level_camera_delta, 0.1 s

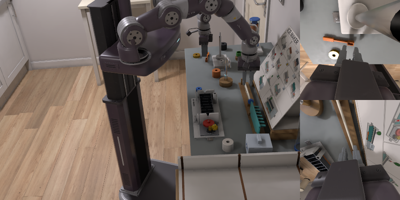R 361 890 1418, -1 100 0, 98 1 -18, 20. L 216 941 1850, 0 100 0, -24 0 -97, 24. Base. Camera 993, -6 55 83, 99 11 0

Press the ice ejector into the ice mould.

R510509508501488499500 L500500500 B500500500
